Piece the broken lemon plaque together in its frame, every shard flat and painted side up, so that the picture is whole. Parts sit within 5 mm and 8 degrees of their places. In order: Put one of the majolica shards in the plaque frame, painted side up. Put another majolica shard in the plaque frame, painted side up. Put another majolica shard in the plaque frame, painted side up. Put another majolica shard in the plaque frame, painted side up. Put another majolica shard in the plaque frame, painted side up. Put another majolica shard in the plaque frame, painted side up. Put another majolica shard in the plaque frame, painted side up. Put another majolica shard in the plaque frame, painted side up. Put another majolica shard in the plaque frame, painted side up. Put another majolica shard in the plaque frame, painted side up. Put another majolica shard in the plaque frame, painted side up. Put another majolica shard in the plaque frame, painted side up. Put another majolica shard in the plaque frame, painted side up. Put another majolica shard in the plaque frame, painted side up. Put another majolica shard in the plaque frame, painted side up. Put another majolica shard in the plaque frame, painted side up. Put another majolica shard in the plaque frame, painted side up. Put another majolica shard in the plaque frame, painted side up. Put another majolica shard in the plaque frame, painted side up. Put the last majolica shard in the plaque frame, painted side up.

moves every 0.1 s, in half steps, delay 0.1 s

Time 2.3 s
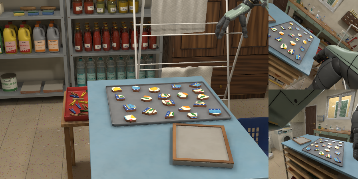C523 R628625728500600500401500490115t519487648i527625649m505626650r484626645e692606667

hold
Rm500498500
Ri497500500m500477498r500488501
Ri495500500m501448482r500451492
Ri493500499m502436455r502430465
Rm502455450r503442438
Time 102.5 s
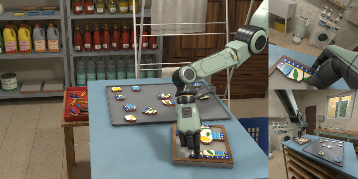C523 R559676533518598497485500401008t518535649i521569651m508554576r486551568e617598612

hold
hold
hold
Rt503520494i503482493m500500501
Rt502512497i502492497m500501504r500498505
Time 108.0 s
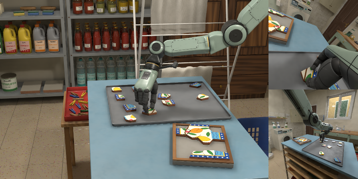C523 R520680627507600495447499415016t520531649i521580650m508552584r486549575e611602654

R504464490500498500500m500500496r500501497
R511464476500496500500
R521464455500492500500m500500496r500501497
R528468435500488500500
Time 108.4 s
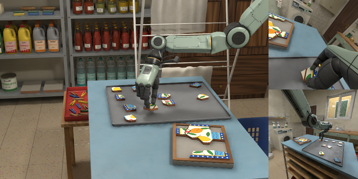C523 R522672624506600495449499414016t519531649i521579650m508552580r486550571e614605653

R536480415500484498500m500501497r500501497
R543490401500482498500
R547498397500480498500
R545498397498480500500
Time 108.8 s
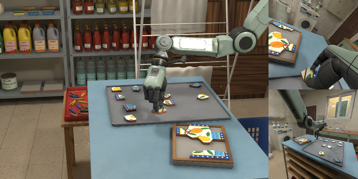C523 R530669604508600497460500408017t519531649i521579650m508553576r486551568e618608646

R545498397498480500500
R547500397500480500500
R547500397500480500500
R545500399498482498500
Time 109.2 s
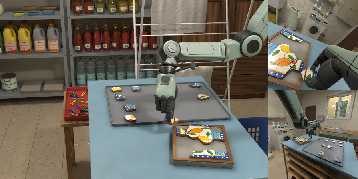C523 R541669581508600498475500403017t519531649i521579650m508553576r486551568e622609637

R538504411498484498500
R532508427498486500500
R523512449498490500500
R513514470498494500500
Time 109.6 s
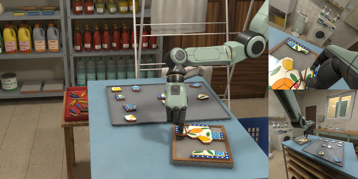C523 R549670563508600499486500401017t519531649i521579650m508553576r486551568e622608629

R506508488
hold
hold
hold
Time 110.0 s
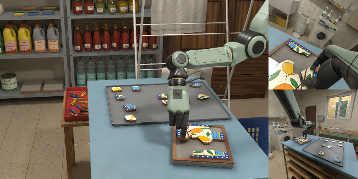C523 R550672561508600499488500401017t519531649i521579650m508553576r486551568e622607627

R498502500500502496500
R498506500500504492500
R498508502500502492500
R498510502
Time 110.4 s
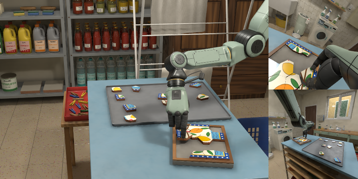C523 R550673561512599498486500401017t519531649i521579650m508553576r486551568e621606627

R498510500
R502510500
R500508502
R500506504
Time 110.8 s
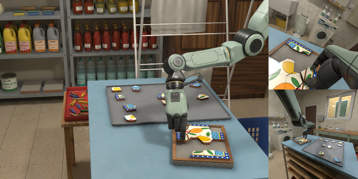C523 R550675561513599498487500401017t519531649i521579650m508553576r486551568e619605627

R498504504
R498502504
hold
R500500502
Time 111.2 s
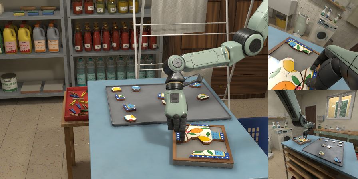C523 R550676562513599498487500401017t519531649i521579650m508553576r486551568e619605627

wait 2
Rt502519495m500501500r500501499
Rt501514496i501487496m500500503r500500502
Rt500506499i500496499m500498508r500499506
Rt500500499i499502500m500499506r501496509
Rt500499500i499503500m500500509r500497508
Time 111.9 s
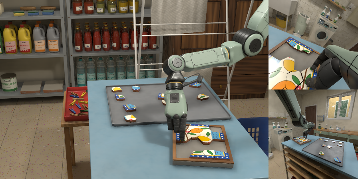C523 R550676562513599498487500401016t519531649i520580650m508552581r486550572e619605627

Rr500499506
R500498500i500501500m500500506
R500486500
R502476502t500499500i500501500
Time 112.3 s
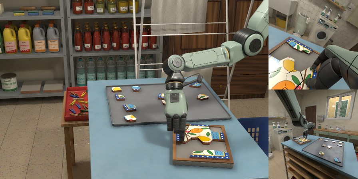C523 R550675562513599498487500401019t519530649i520583650m508552589r487548579e619605627

R504472512500502500500t500497500i499503500
R509476526500506500500
R517486552500510500500i500501500
R526496577500512500500
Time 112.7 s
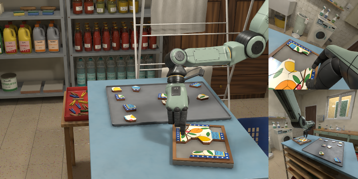C523 R551670566512599498484500401023t519527649i519586650m508552590r487548580e622608629

R533500601500516500500
R539502619502520500500
R543502625502520500500
R543502625502520500500
